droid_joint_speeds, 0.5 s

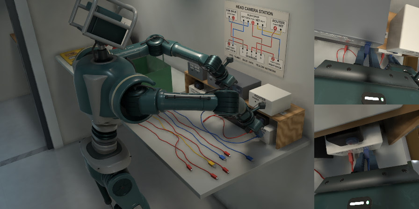R joints 93 46 -124 89 -127 37 -111, 601 -281 50, 57 0 -82, 1 -100 0, 15. L joints 99 -10 -106 60 -108 68 -103, 599 -111 199, 57 0 -82, 0 -100 0, 15. Torso joints 484. Base. Camera -391 -1240 933, 40 79 -46, 86 -49 -9

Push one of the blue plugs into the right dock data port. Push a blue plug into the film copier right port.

[0.00, 0.00, 0.00, -0.01, 0.01, -0.01, -0.01, 0.73, 0.00, 0.00, 0.00, -0.01, 0.00, 0.00, 0.00, 0.73, 0.000, -0.001, 0.000, 0.000]
